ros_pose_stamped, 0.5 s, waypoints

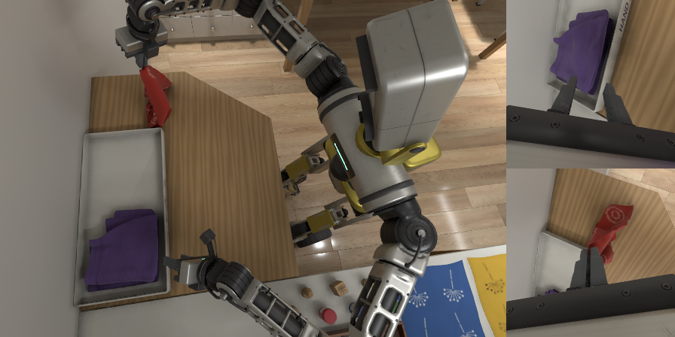R 511 -430 1055, 27 -14 -95, -91 -36 -21, 3. L 575 91 930, 60 -43 -67, -69 14 -71, 41. Base. Camera 448 139 1688, -18 -28 -94, -94 34 8
right_pose: {position: {x: 0.5105, y: -0.4298, z: 1.0552}, orientation: {x: -0.809, y: 0.567, z: -0.154, w: 0.022}}
right_gripper: {position: 0.0025}
left_pose: {position: {x: 0.5750, y: 0.0914, z: 0.9296}, orientation: {x: -0.534, y: 0.743, z: -0.381, w: 0.131}}
left_gripper: {position: 0.0406}
base: {forward: 0.0000, left: 0.0000, turn_left: 0.000}

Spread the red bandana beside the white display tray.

right_pose: {position: {x: 0.4839, y: -0.3832, z: 1.1073}, orientation: {x: -0.784, y: 0.590, z: -0.180, w: 0.072}}
right_gripper: {position: 0.0000}
